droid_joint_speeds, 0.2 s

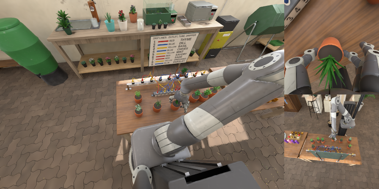R joints 83 39 46 131 134 -38 -30, 353 -260 82, 0 0 -100, -68 -74 0, 72, tips 0 -52 176, 30 94 176, 0 43 174, -30 95 177. Torso joints 747. Base. Head -12 56. Camera 10 142 864, 55 -12 -83, -21 -98 0

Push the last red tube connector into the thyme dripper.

[-0.43, 0.11, -0.01, -0.21, 0.10, -0.13, 0.30, 0.63, 0.000, 0.000, 0.000, 0.000, 0.000, 0.000, 0.000, 0.000, 0.000, 0.000, 0.000, 0.000, 0.001, 0.000, 0.000, 0.00, 0.00, 0.00]
